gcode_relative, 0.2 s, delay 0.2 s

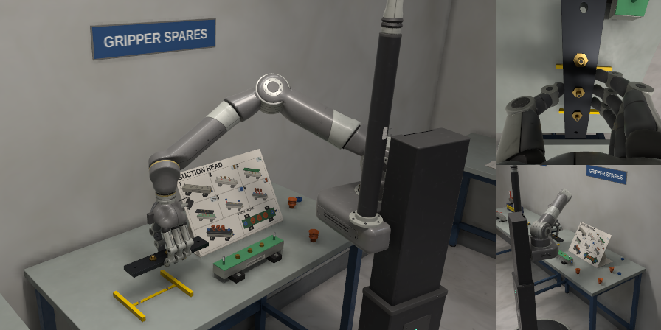R 323 583 967, -3 -1 -100, -96 -27 3, 48, tips 0 -36 175, 30 35 178, 0 35 178, -30 35 177. Base. Camera -958 1033 1799, 81 -46 -37, -48 -88 3

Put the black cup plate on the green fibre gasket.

G91 G1 X-2.7 Y-44.0 Z3.1 A0.0 B0.0 C0.0 S32.8
